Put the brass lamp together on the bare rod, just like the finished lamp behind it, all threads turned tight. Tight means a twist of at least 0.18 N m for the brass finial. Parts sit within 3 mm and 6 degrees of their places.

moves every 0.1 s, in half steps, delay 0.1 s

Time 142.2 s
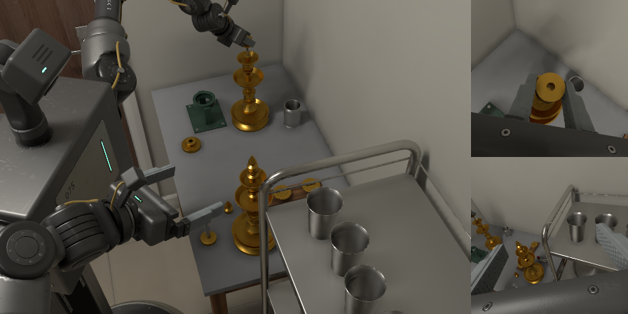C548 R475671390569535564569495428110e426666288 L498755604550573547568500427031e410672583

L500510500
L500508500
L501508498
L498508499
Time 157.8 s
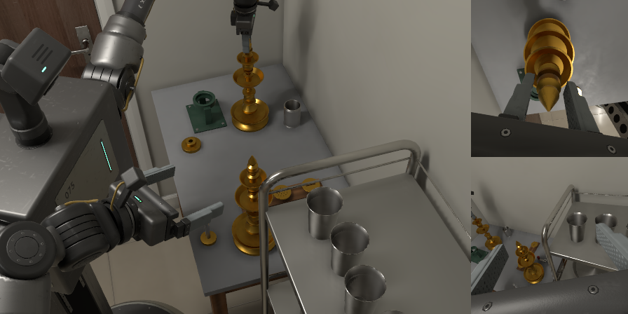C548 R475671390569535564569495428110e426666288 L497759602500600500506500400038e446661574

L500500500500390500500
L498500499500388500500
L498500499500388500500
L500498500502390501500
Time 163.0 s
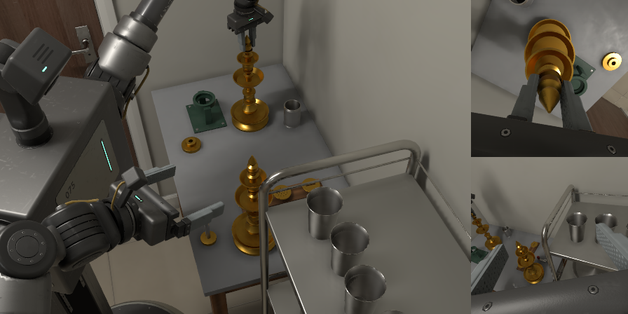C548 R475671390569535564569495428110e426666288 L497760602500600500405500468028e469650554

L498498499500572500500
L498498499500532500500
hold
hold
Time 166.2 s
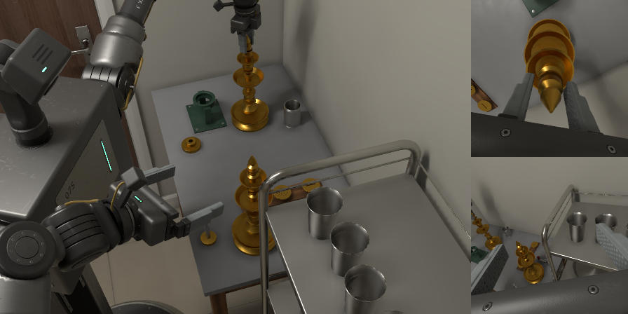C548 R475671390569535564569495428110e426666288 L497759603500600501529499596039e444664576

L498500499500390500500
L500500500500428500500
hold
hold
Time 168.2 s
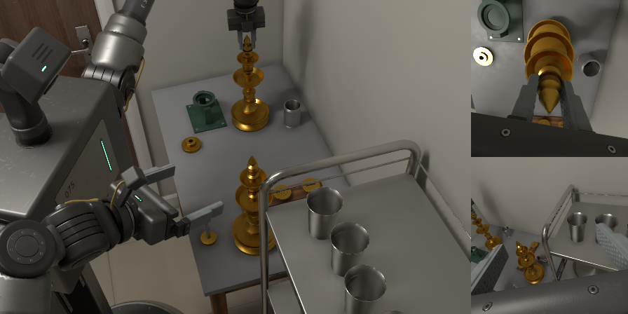C548 R475671391569535564569495428110e426666288 L497760603500600500599500489028e451655570

L498498496500620500500
L498498496499618502500
L498498496499620502500
L498498496499618502500
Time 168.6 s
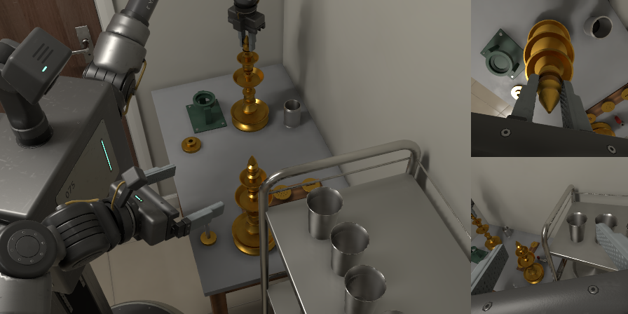C548 R475671390569535564569495428110e426666288 L497760603501600500551500414028e456652565

L498498496500618500500
L496498495500620500500
L497498498500618500500e535492472
L497498498501618503500
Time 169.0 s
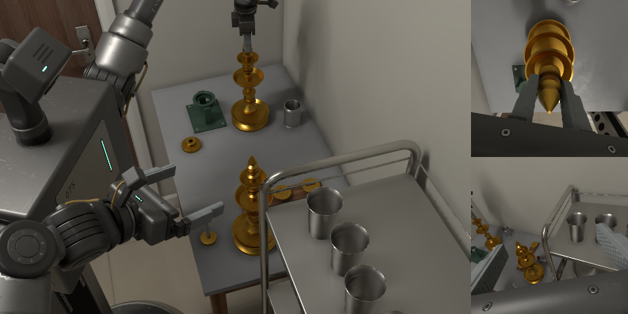C548 R475671390569535564569495428110e426666288 L497760603501600499482500402028e461650560

L497498498501618503500
L497498498502618501500
L496498500500616500500
L496498500500618500500
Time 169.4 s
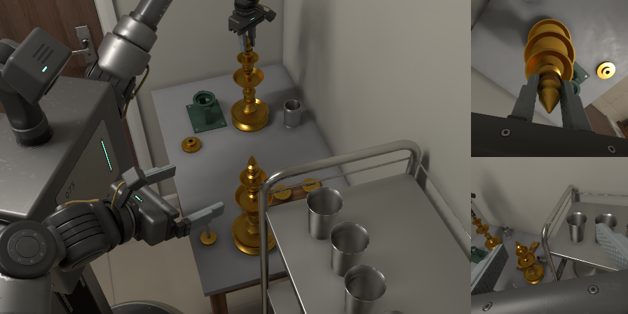C548 R475671390569535564569495428110e426666288 L497760602500600500411500454028e468650555

L497498501500620500500
L497498501502618501500
L497498501502610501500
L497498501502572501500
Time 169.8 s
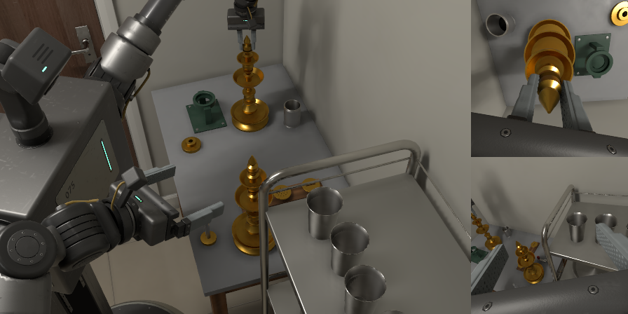C548 R475671390569535564569495428110e426666288 L497760602500600500402500522028e474652552

hold
hold
hold
L500498500500500500511
hold
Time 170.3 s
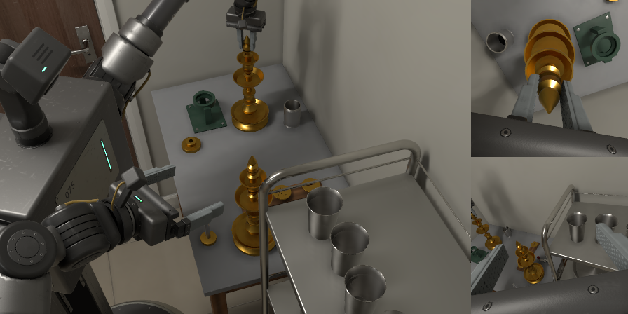C548 R475671390569535564569495428110e426666288 L497760602500600500406500535028e475653551

hold
hold
L498500499500476500500
L500500500500434500500
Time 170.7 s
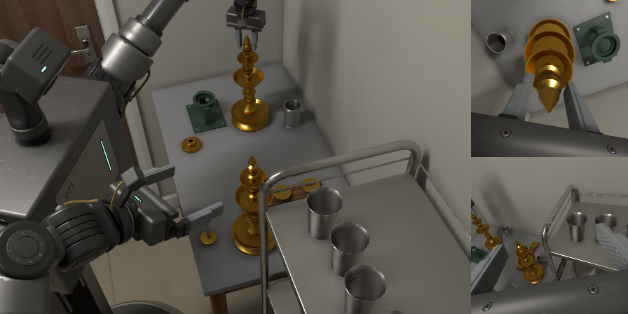C548 R475671390569535564569495428110e426666288 L497760602500600500405500530039e474652551

L500500500500400500500
L500500500500386500500
L498500499500384500500
L498500499500384500500
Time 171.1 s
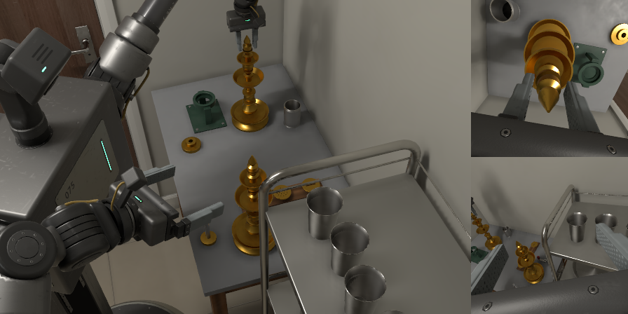C548 R475671390569535564569495428110e426666288 L497760602500600500409500458039e469650555

L500500500500384500500
L500500500500384500500
L500498500500382500500
L498500499500384500500e475502518
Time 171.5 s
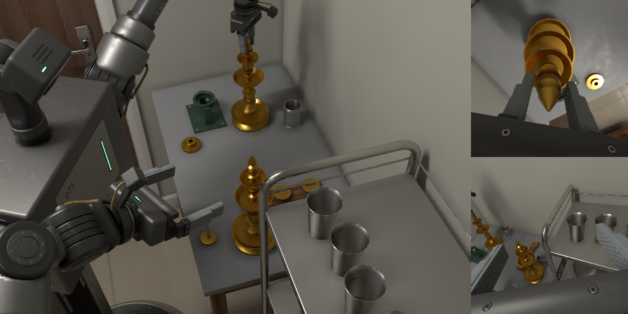C548 R475671390569535564569495428110e426666288 L497760602500600499477500403039e462650560

L500500500500384500500
L500500500500384500500
L501500498500382500500
L500500500500384500500
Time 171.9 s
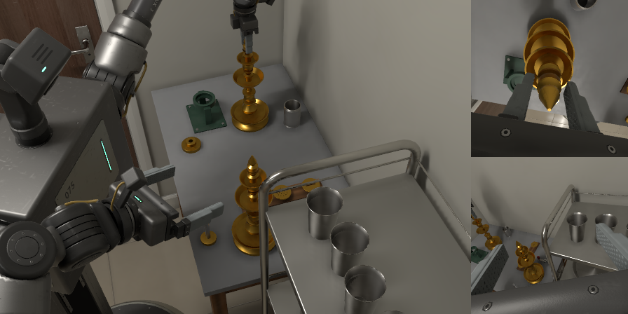C548 R475671390569535564569495428110e426666288 L497760602501600499546499411039e457651564

L499500502500384500500
L500500500500384500500
L500500500502384501500
L500500500502384501500
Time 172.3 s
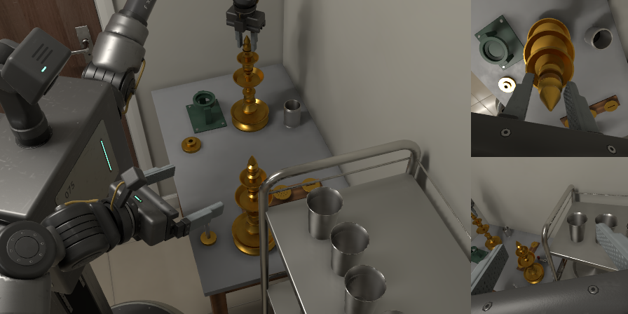C548 R475671390569535564569495428110e426666288 L497760603500600500598500481039e451654569

L500498500500384500500e483518518
L500500500500384500500
L500500500500384500500
L500500500500384500500
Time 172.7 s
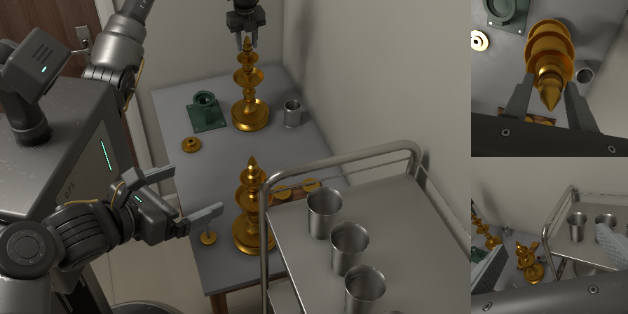C548 R475671390569535564569495428110e426666288 L497760602500600500587500549039e448659573

L500500500500384500500
L498500499500384500500
L498500499500384500500
L500500500500384500500e490526513
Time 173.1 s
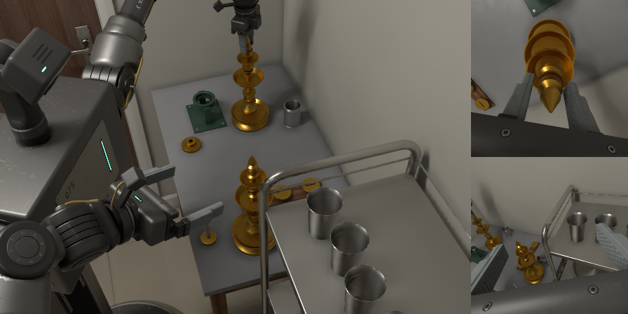C548 R475671390569535564569495428110e426666288 L497760602500600501525499597039e444665577

L500500500500408500500
L500500500500450500500
hold
hold
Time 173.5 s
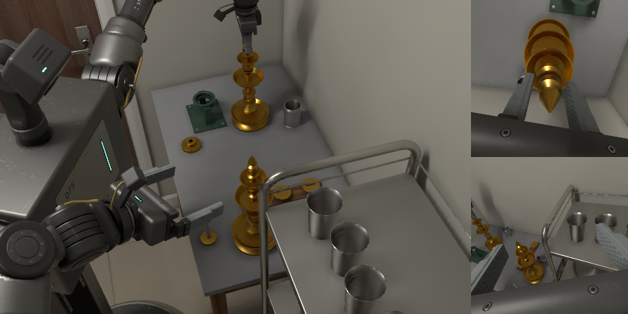C548 R475671390569535564569495428110e426666288 L497760603500600500483500599039e443667578

L498500499500500500462
hold
hold
hold
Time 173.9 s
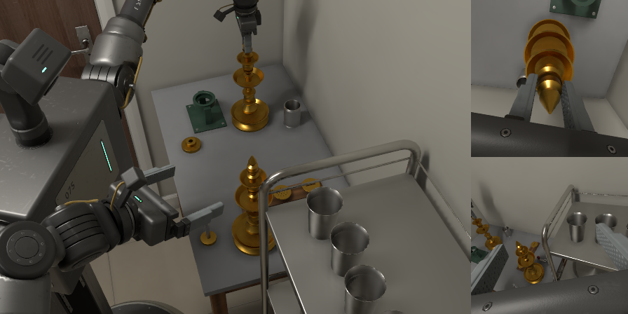C548 R475671390569535564569495428110e426666288 L496760603500600500483500599027e443667578

hold
hold
L501500498500526500500
L501500498500568500500
L501500498500604500500
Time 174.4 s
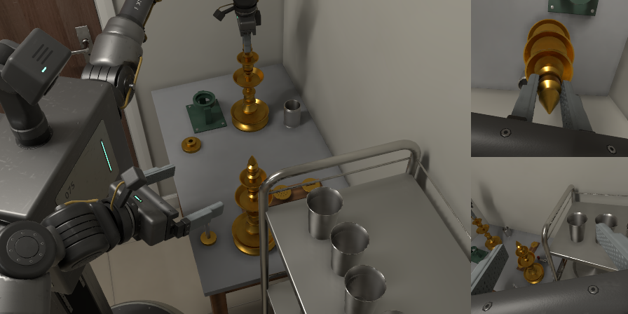C548 R475671390569535564569495428110e426666288 L496760603500600500503500600027e444666577

L501500498500616500500
L501500498499620502500
L501500498499620502500e520466477
L500500496500620500500
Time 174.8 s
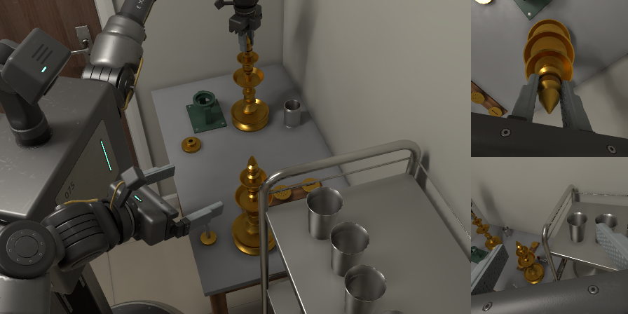C548 R475671390569535564569495428110e426666288 L497760603500600500580500560027e447661574

L500500496500620500500
L500500496500620500500
L499500495500620500500
L499500495500618500500
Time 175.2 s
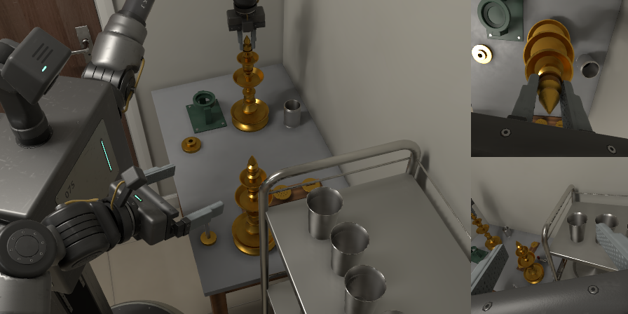C548 R475671390569535564569495428110e426666288 L497760603501600500598499482027e450655570

L499500495499618502500
L499500495499620502500
L496498495499620502500
L496498495500620500500e533484471
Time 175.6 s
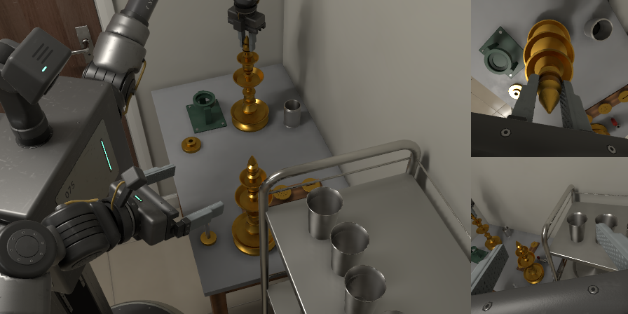C548 R475671390569535564569495428110e426666288 L497760603501600500563499422027e455652565

L496498495500620500500
L496498495501620503500
L495498497501618503500
L497498498502618501500
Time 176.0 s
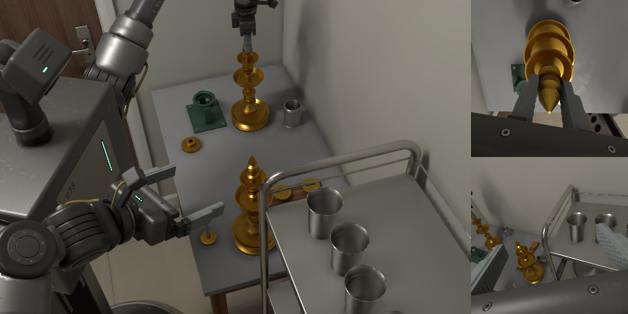C548 R475671390569535564569495428110e426666288 L497760603500600500476500403027e462650560

L497498498500620500500
L497498498500620500500
L496498500502618501500
L496498500502620501500
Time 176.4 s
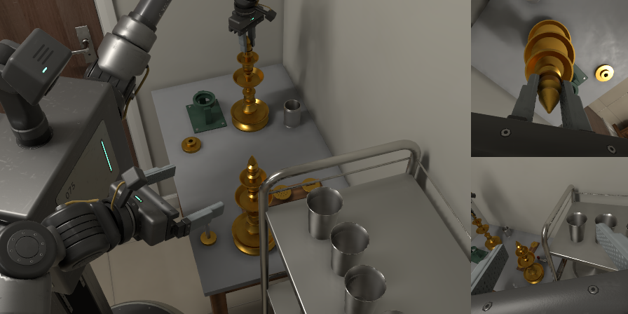C548 R475671390569535564569495428110e426666288 L497760602501600499419500442027e467650556

L497498501502620501500
L497498501502620501500
L497498501502618501500
L497498501502594501500
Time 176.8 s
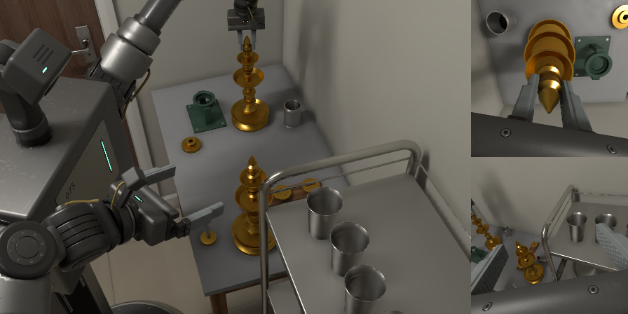C548 R475671390569535564569495428110e426666288 L497760602500600500402500520027e474652552

L499498502499550502500
hold
hold
L500498500502500501500
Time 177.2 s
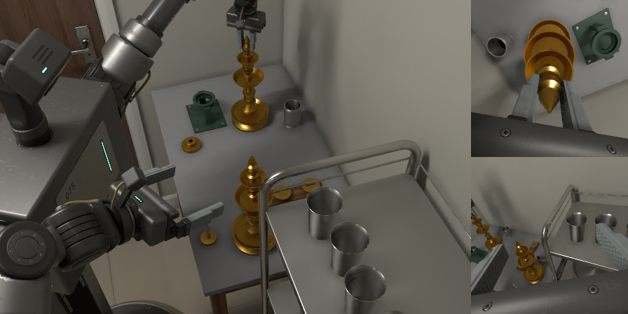C548 R475671390569535564569495428110e426666288 L497760602500600499409500541027e475653551

hold
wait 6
L502498501500500500511
hold
hold
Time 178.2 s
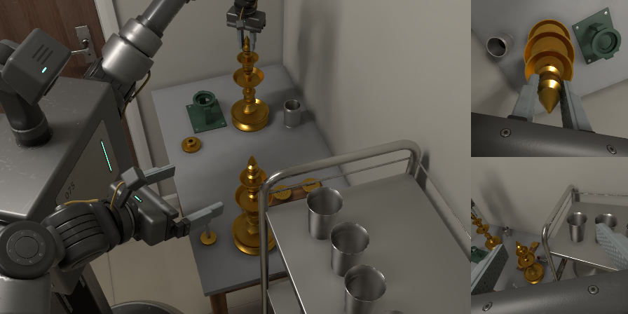C548 R475671390569535564569495428110e426666288 L497760602500600499409500541028e475653551

hold
L498500499
hold
L498500499500476500500
L500500500500432500500
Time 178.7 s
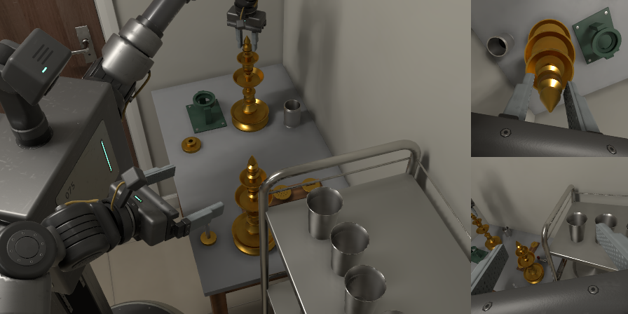C548 R475671390569535564569495428110e426666288 L497760602500600500407500537038e475653551

L500500500500398500500
L500500500500384500500
L498500499500382500500
L500498500500380500500
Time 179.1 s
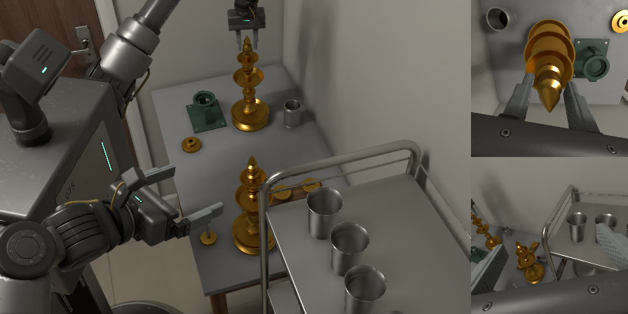C548 R475671390569535564569495428110e426666288 L497760603500600499404500474038e469651555

L500498500500382500500e475494515
L500500500502382501500
L500500500502382501500
L501500498500382500500
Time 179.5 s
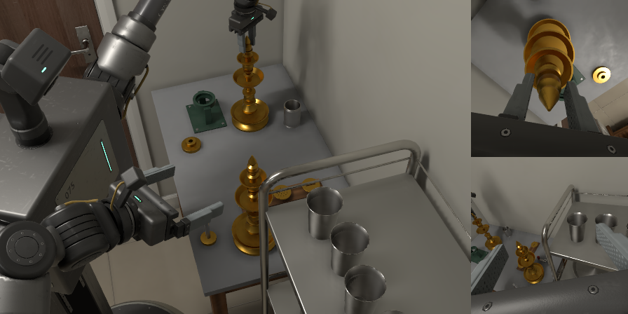C548 R475671390569535564569495428110e426666288 L497760603500600500453500412038e464650558

L500500500500382500500
L500500500500382500500
L500500500500382500500
L500500500500382500500
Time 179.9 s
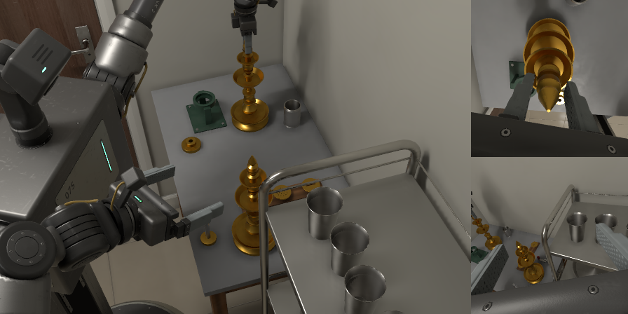C548 R475671390569535564569495428110e426666288 L497760602500600499533499405038e457651564

L500500500502382501500
L500500500502384501500
L500498500500382500500
L498500499500384500500
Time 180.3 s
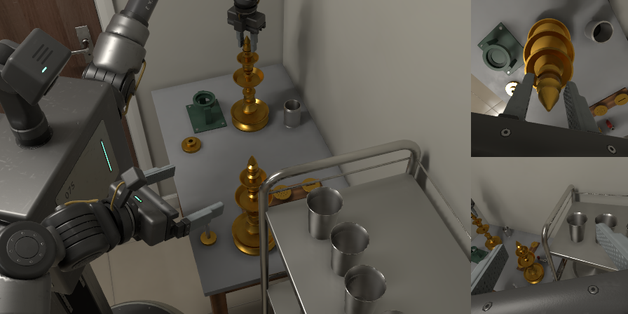C548 R475671390569535564569495428110e426666288 L497760602500600500591500459038e452655568

L500500500500384500500e483518518
L500500500500382500500
L500500500502380501500
L498500499500382500500
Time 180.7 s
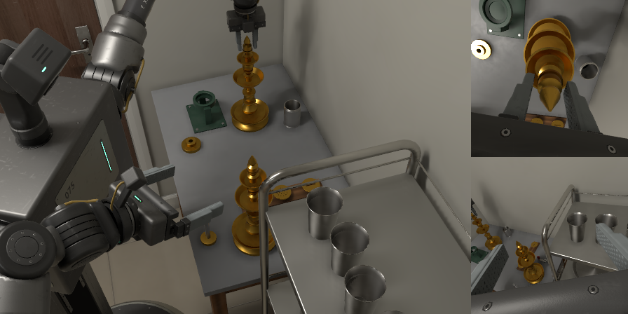C548 R475671390569535564569495428110e426666288 L497760603501600500593499538038e448659572

L500500500500382500500
L500500500500382500500
L500500500500382500500
L501500498500382500500e489526514
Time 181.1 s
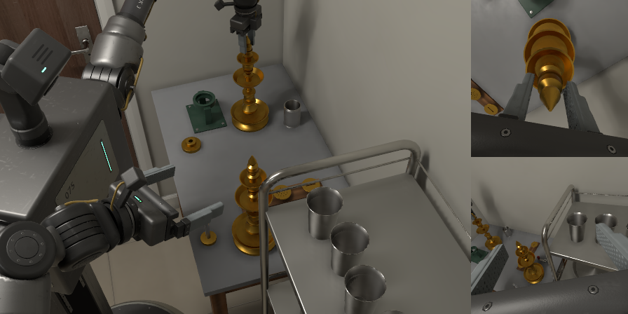C548 R475671390569535564569495428110e426666288 L497760603500600500536500593038e444665577

L500500500500408500500
L498500499500448500500
hold
hold
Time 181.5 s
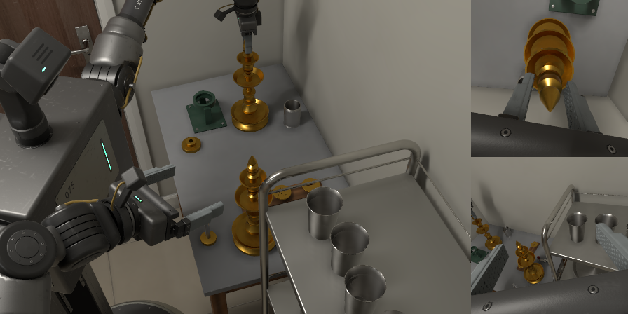C548 R475671390569535564569495428110e426666288 L497760602500600500483500599038e443668578

L500500500499502502462
hold
hold
hold
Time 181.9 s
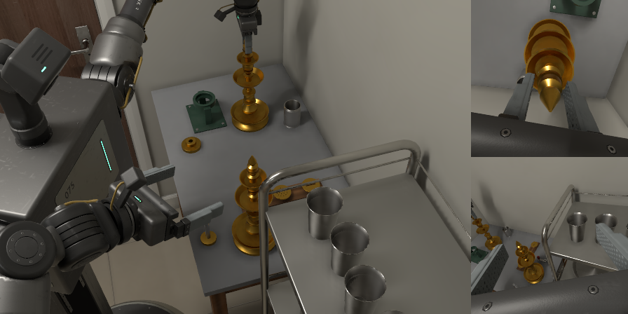C548 R475671390569535564569495428110e426666288 L497760603499600500484500599027e444668578

hold
hold
L499500497500524500500
L499500497500568500500
L501500498500602500500
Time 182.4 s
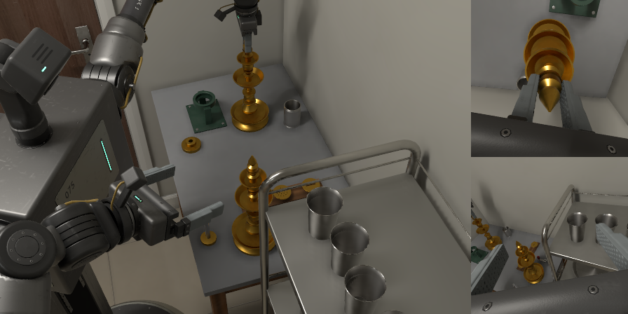C548 R475671390569535564569495428110e426666288 L497760603500600500495500600027e444666577

L501500498500616500500
L499500497500618500500
L499500497500620500500e515466479
L499500497500620500500
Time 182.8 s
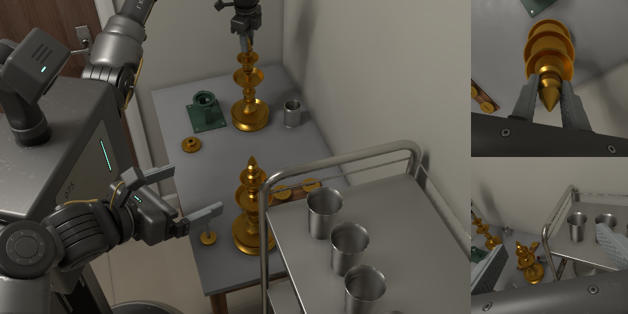C548 R475671390569535564569495428110e426666288 L497760603500600500567500575027e447661574

L499500497500620500500
L501500498500618500500
L499500497500620500500
L499500497500604500500
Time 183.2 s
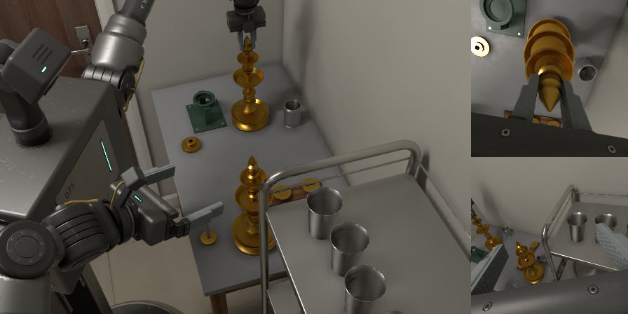C548 R475671390569535564569495428110e426666288 L497760603501600500600499502027e450656570

L499500497500574500500
L499500497500550500500
L499500497500540500500
L499500497500540500500
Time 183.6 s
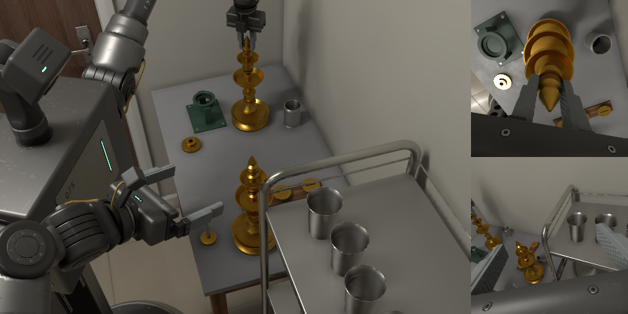C548 R475671390569535564569495428110e426666288 L497760603501600500589499455027e453654568

L499500497500540500500
L499500497500556500500
L499500497500584500500e527486479
L499500497500606500500
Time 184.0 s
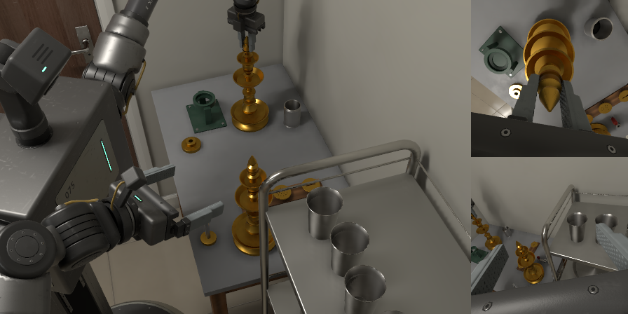C548 R475671390569535564569495428110e426666288 L497760603501600500568499427027e455652565

L499500497502616501500
L499500497502618501500
L499498497502618501500
L499498497502620501500
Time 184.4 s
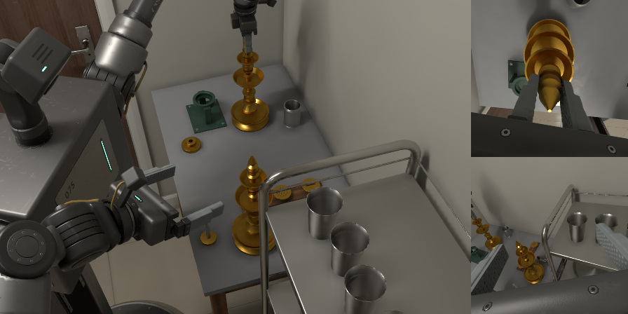C548 R475671390569535564569495428110e426666288 L497760603501600499486499401027e461650560

L499498497502618501500
L499498497502620501500
L501498498500620500500
L499498497500618500500
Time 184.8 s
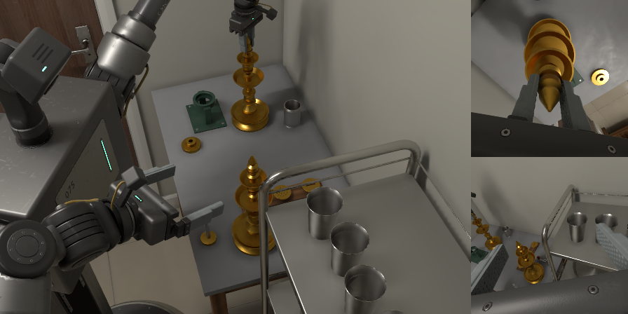C548 R475671390569535564569495428110e426666288 L497760603500600500424500434027e467650556

L499498497500618500500
L501498498500620500500
L501498498500618500500
L501498498500594500500
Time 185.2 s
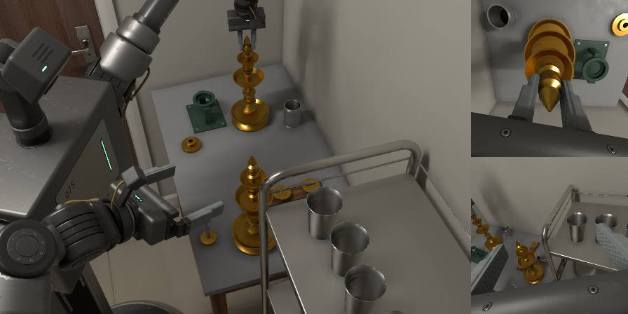C548 R475671390569535564569495428110e426666288 L497760603500600500401500510027e473652552

L501498498502552501500
hold
hold
hold
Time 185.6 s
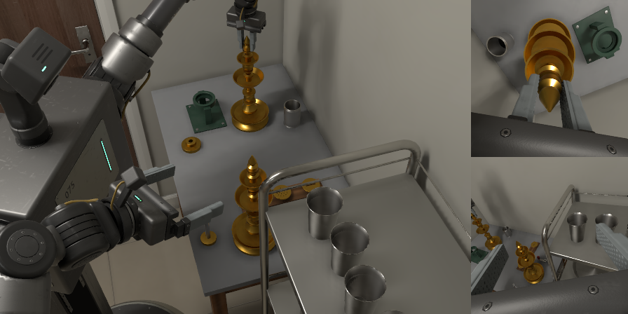C548 R475671390569535564569495428110e426666288 L497760603500600500409500542027e475653551

L499498497500498500511
hold
hold
hold
